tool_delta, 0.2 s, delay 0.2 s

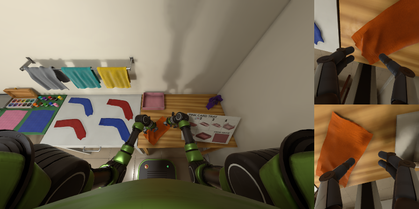R 123 918 356, 5 100 7, 99 -4 -16, 54, tips 0 -36 146, 12 35 147, -12 35 147. L -61 915 300, -10 99 -8, 99 11 13, 58, tips 0 38 145, 12 -37 147, -12 -37 147. Base. Head 0 57. Camera 1020, 0 84 54, 100 0 0

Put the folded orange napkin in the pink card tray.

R480486500507504466503t500499500i500501500m500502500 L536503502490493469501t500500500i500499500m500499500 B500500500
